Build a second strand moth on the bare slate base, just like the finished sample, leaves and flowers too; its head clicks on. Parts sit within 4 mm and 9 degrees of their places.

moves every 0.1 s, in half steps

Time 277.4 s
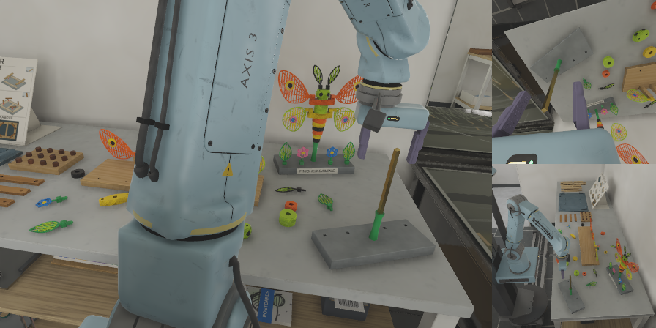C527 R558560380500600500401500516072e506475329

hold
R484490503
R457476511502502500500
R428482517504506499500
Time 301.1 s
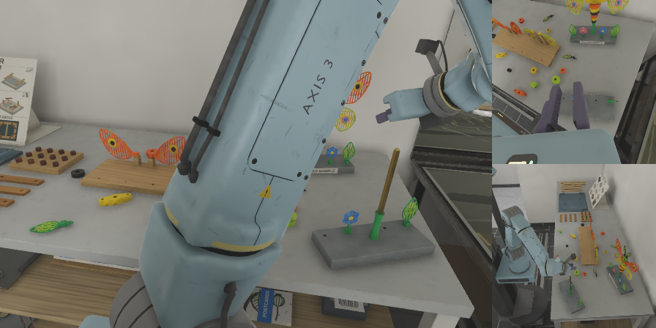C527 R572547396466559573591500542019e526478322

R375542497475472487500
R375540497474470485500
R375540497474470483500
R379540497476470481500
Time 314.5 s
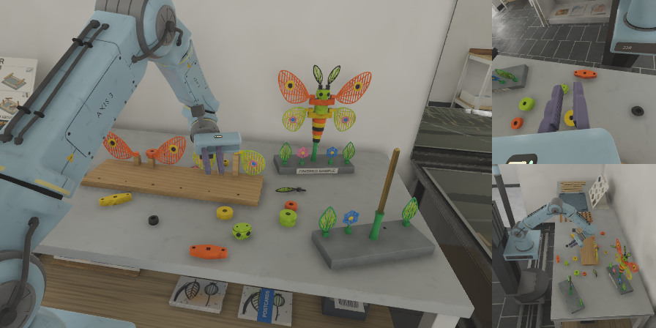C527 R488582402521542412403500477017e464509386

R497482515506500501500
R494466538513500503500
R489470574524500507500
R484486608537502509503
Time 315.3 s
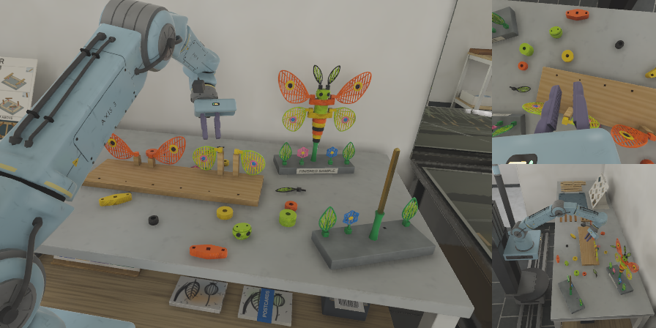C527 R482577439513580442402500478020e463516391

R482522628558504513500
R482540618555502511500
R485560587547502511500
R491574557539502510500
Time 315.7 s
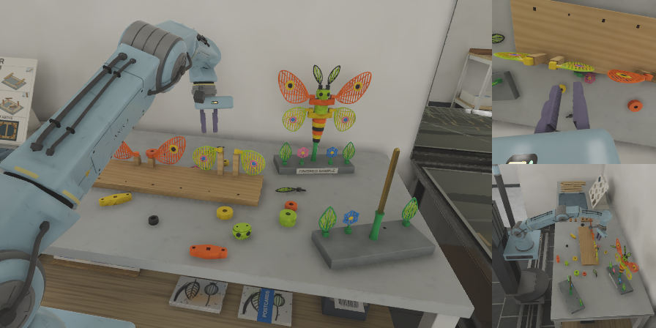C527 R478585463505597476402500479020e466525395

R496584531534502507500
R495586517530502506500
R495578507524502505500e540506486
R498568502515502503500e533514491
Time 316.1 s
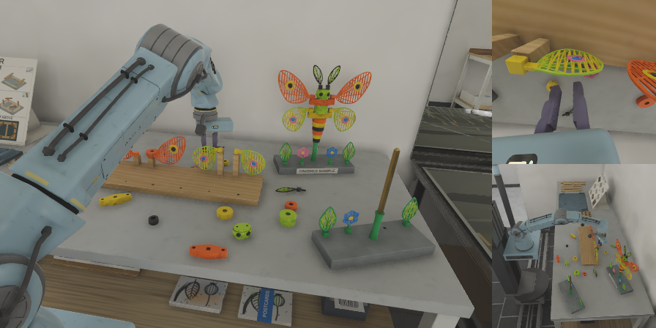C527 R478602468501600497402500480020e474526392

R500540500
hold
hold
hold
hold
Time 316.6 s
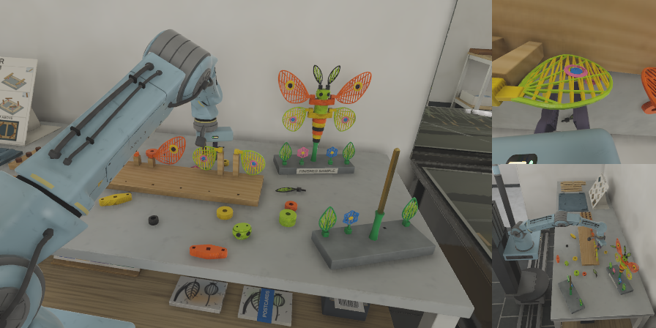C527 R478607468500600500402500481020e476527392

hold
hold
R502500500
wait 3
R498496500500488500500
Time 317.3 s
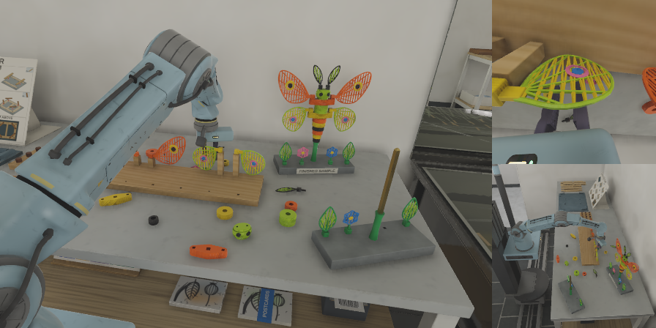C527 R478607468500600500402500481020e476527392

R498490500500474500500
R498486500502460500500
R498488502502448502500
R498488502500442500500
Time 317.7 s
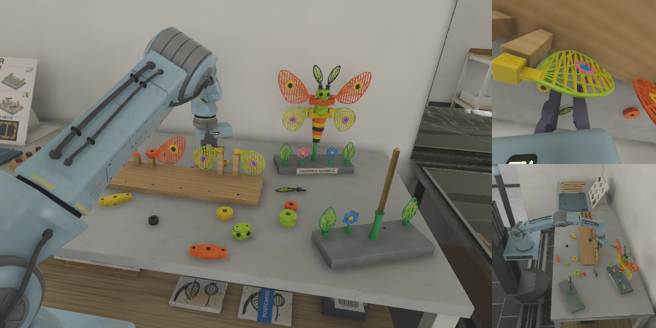C527 R477605468500600501412500453020e477527391

R500490500500444500500
R496490501500444500500
R498492502500442500500
R496498503500442500500
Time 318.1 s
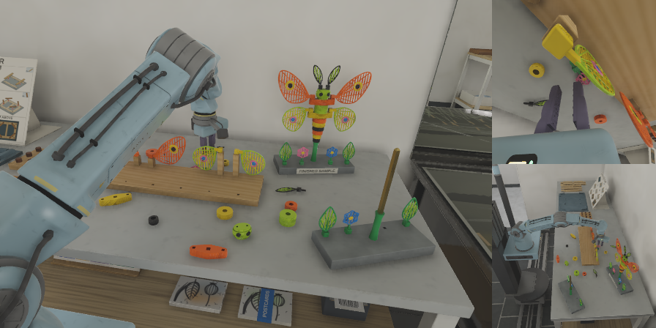C527 R477603468500600500436500424020e478527391

R498504500500442500500
R498510500500442500500
R498512502500442500500e514514499
R500512500500442500500
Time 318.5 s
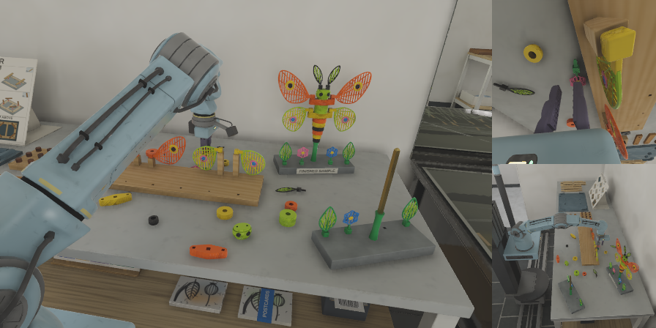C527 R476604469500600500481500402020e480529391

R502512500500448500500
R500512500500458500500
R498514500500468500500
R500510500500482500500
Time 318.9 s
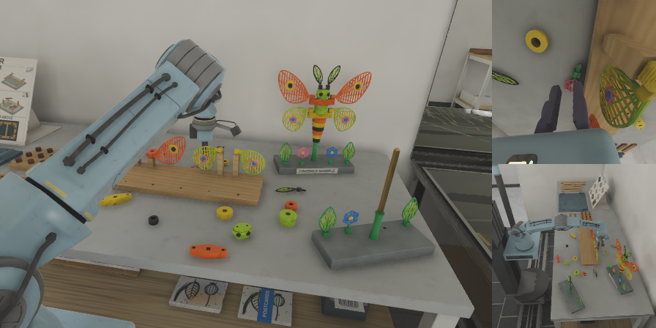C527 R476607469500600500514500401020e481531391

R500502500
hold
hold
R498512500
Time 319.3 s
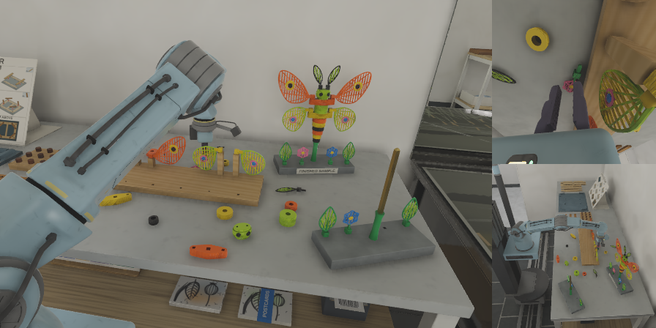C527 R476607469500600500517500401020e482531391

R498522500500502500500
R498526500
R498522500
R500520500
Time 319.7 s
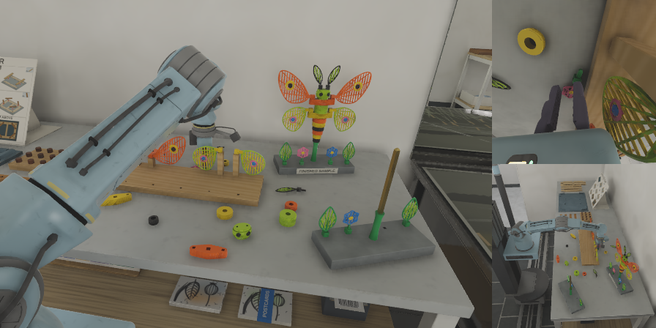C527 R476612469500600500516500401020e482534392

R500516502
R502508508500504500500
R503504516500508500500
R503498514500508500500
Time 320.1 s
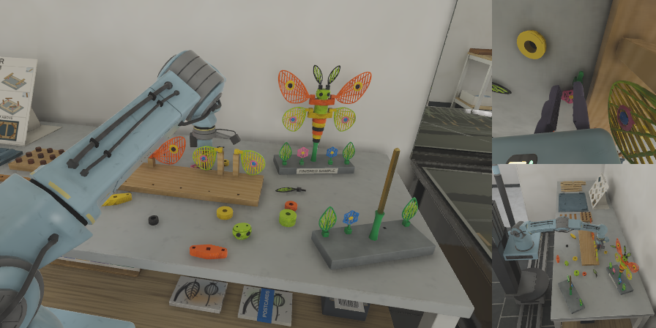C527 R476614471500600500513500401020e481536394

R501490506
R500472500
R500458500
R500470500
